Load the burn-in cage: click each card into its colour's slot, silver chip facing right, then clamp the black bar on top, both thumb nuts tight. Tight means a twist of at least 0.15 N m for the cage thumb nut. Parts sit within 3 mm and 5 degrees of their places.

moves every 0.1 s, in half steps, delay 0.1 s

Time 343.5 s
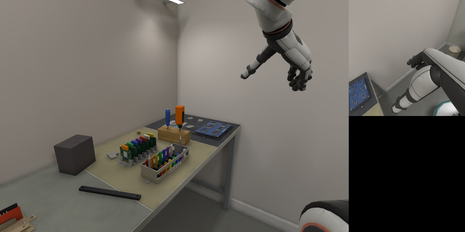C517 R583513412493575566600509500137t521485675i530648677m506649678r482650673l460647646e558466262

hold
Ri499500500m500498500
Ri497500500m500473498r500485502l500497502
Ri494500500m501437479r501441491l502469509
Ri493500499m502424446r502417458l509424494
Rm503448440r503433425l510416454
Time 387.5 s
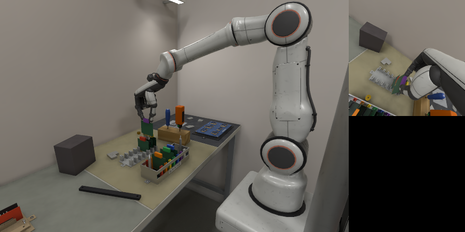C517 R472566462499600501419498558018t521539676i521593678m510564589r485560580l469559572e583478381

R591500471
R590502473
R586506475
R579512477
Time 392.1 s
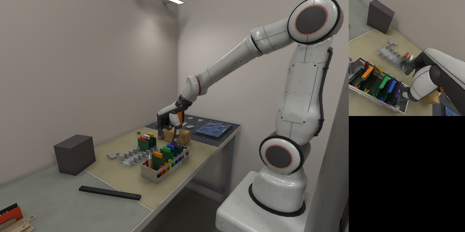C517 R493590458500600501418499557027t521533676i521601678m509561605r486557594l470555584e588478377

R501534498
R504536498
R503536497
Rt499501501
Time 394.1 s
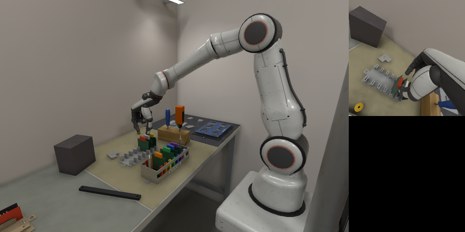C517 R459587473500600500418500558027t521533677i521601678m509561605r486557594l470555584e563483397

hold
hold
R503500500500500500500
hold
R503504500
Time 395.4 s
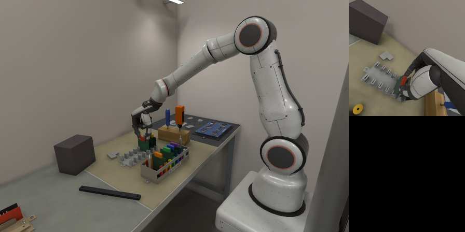C517 R459594473499600501419499558019t521538677i521595679m509561605r486557594l470555584e561483399

R504502498t501508498i501490498m500501497r500500497l500501498
Rt501513497i502484496m500500495r500500496l501501496
Rt501513497i502484496r500500496
Rt501515497i502484496m500500495r500500496l501501496
R503490500m500500496r500500496l501501497
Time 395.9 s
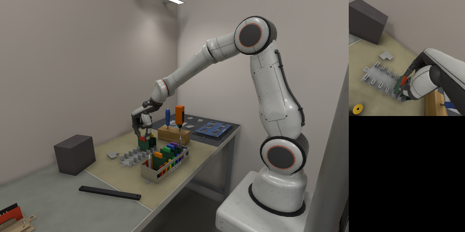C517 R459594473499600501419499558017t521539676i522593678m509562600r486557590l470556580e561483399

R503468500m500500496r500501496l500501497
R501444498t501515496m500500496r500501496l500501497
R501426498
R501416498m500500496r499501496l500501497
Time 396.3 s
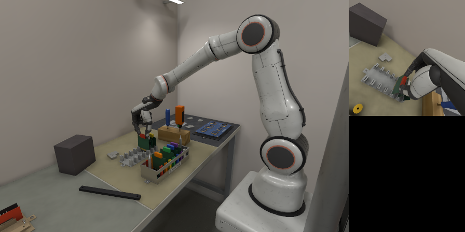C517 R459586473499600501419499558017t521539677i522593678m509562595r486558584l470558576e565482396

R502404501m500500496l500501497
R510416482
R522442451m500502498r500502498
R531470425
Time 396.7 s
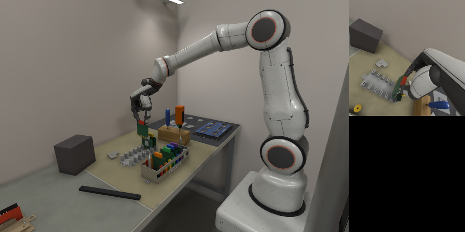C517 R461568470499600501419499558017t521539677i521593678m509562590r486559581l469559573e571480390

R537488411
R538498407
R539500405
R539500408
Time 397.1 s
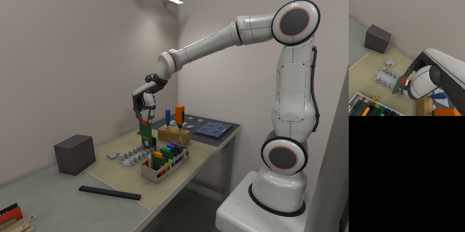C517 R468566451499600501419498558018t521539677i521593678m509564589r486560580l469559573e585478379

R538500407
R537502408
R538504410
R531520427
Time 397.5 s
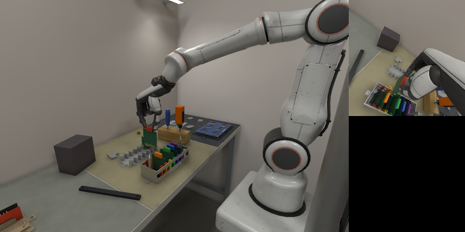C517 R476566431499600502419498558018t521539677i521593678m509564589r486560580l469559573e600479373

R517546457
R507560482
R502554494
R503536500
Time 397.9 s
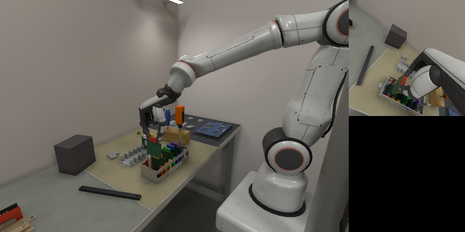C517 R479575422499600501419499558018t521539677i521593678m509564589r486560580l469559573e601479373

R502516501
R502502501
hold
hold
R500510500
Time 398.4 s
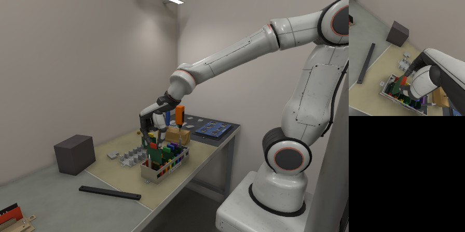C517 R479579422499600500418499558018t521539677i521593678m509564589r486560580l469559573e600479374

R497520500
R497526500
R500528500
R503536500500500500500
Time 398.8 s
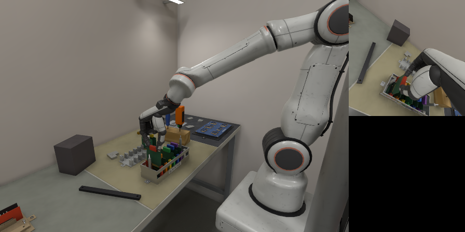C517 R478583422500600500418499558018t521539677i521593678m509564589r486560580l469559573e598479375

R502542501
R502536501
R503526500t501512497i502489497r500501499
R503512500t500504499i500496499
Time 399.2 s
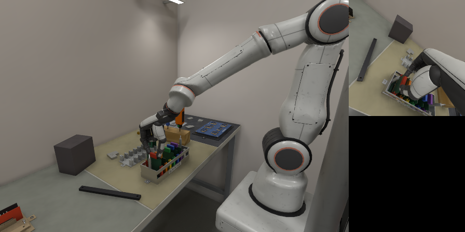C517 R478592422500600500418500558018t521539677i521593678m509564589r486560580l469559573e594478376

Rt500499500i500501500r500499500
Rt500498500i500501500r500499500
Rt500498500i500501500
Rt500498500i500502500
Rt500495500i500505500m500499502r500500502l500499502
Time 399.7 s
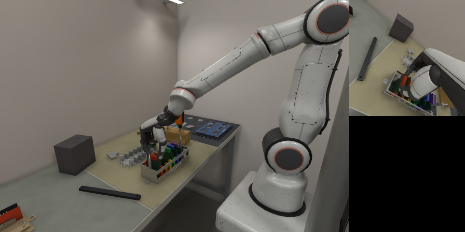C517 R478593422500600500418499558022t521537677i521595678m509564589r486560580l469559573e594478376

Rt500496500i500505500m500499508r500499502l501497504
Ri500503500m500497510r500498508l501497507
Rm500499510r500499506l500499505
R500496500m500500507r500499504l500500503
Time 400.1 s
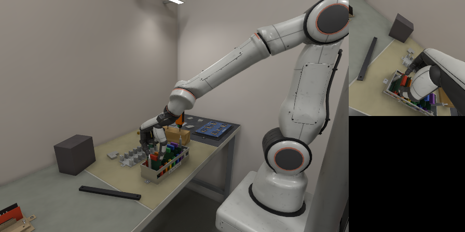C517 R478593422500600500418499558027t521533677i521601678m509561599r486558586l469556578e594478376

R499486502t501500500m500500503r500500503l501500502
R496476505m499500503l501500502
R486476514r500500503l500500502
R475486521r499500503l500500503
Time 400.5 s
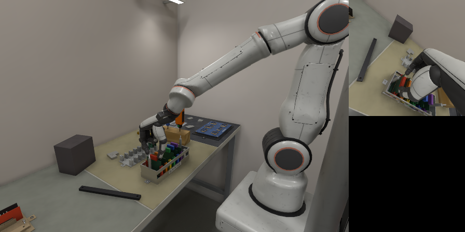C517 R477589423499600500418499558027t521532677i521601678m509561604r486558590l470556581e594478376

R472496521r499500503
R479502516
R490508510
R496514505r500500501
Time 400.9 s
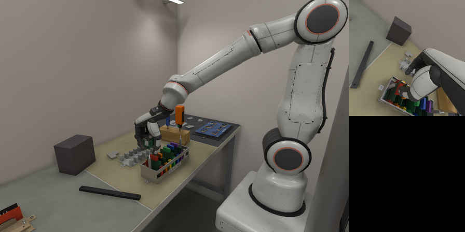C517 R472589427500600500418500558027t521533677i521601678m509561605r486558593l469556584e588478378

R500524503
R502534501
R504536501t500502500
hold
